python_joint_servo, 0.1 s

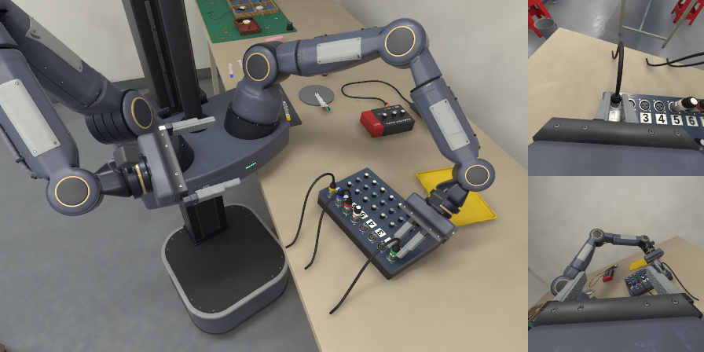R joints 39 10 23 124 64 77 70, 361 -104 375, 14 99 -7, 90 -16 -41, 110. L joints 24 61 13 63 13 67 64, 580 198 85, -4 -71 -70, -100 6 0, 18. Torso joints 557. Base. Camera 760 -275 768, -58 37 -73, 56 83 -2
right.servo_j([0.679, 0.172, 0.399, 2.164, 1.124, 1.339, 1.216])
right.gripper.move(0.110)
left.servo_j([0.423, 1.070, 0.228, 1.104, 0.228, 1.164, 1.116])
left.gripper.move(0.018)
torso.move(0.557)
base.move(0.000, 0.000, 0.000)

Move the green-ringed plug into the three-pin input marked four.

left.servo_j([0.424, 1.066, 0.228, 1.106, 0.229, 1.165, 1.116])
left.gripper.move(0.000)
